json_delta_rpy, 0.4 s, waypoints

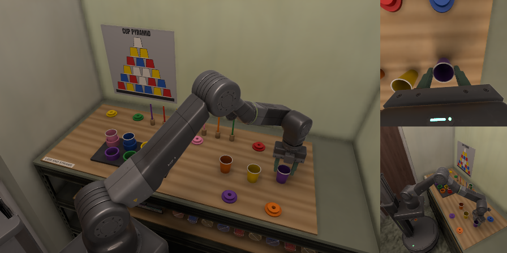R 655 -319 68, 0 0 -100, 29 -96 0, 53. Base. Camera -145 -439 826, 65 47 -60, 58 -82 -1

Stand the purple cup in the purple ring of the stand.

{"arm": {"position": {"x": -0.5, "y": 2.3, "z": 18.0}, "grip": 0.40}}
